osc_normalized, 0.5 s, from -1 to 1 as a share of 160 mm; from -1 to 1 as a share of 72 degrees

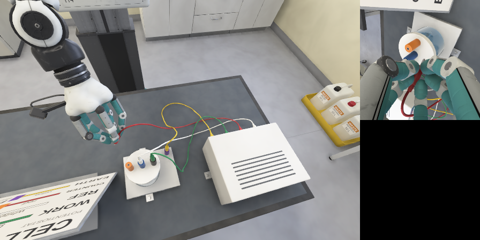R 638 32 1049, 48 19 -86, -71 66 -24, 14, tips 0 -15 147, 14 -5 147, 9 12 147, -8 13 147, -14 -6 147. Base. Camera 853 133 1444, -48 18 -86, 25 97 6

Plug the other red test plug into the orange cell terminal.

[0.301, 0.033, -0.045, 0.315, 0.111, -0.003, 0.85, 0.000, 0.000, 0.000, 0.000, 0.000, 0.000, 0.000, 0.000, 0.000, 0.000, -0.006, -0.001, 0.005, 0.007, 0.000, 0.000, 0.000, 0.000]
